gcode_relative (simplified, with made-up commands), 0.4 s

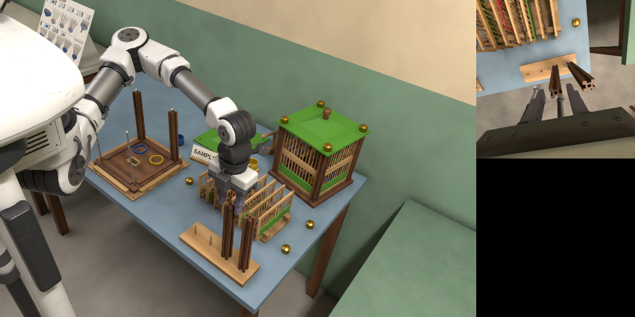R 532 -223 227, 0 0 -100, 0 -100 0, 42. Base. Camera 13 -609 889, 63 46 -63, 63 -78 7

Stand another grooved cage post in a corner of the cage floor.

G91 G1 X0.0 Y-0.6 Z-23.6 A-0.2 B-0.4 C0.0 S41.6
